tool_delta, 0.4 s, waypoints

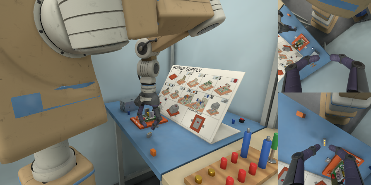R 32 296 550, 0 100 0, -80 0 60, 22, tips 0 -20 146, 0 19 146. L -223 -29 695, 0 100 0, -98 0 18, 25, tips 0 21 130, 0 -20 130. Base. Camera 350, -1 27 96, 100 3 0

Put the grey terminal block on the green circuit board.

R499499523500500501501t500500500i500500500 L500500500500500500499t500501500i500500500 B500500500
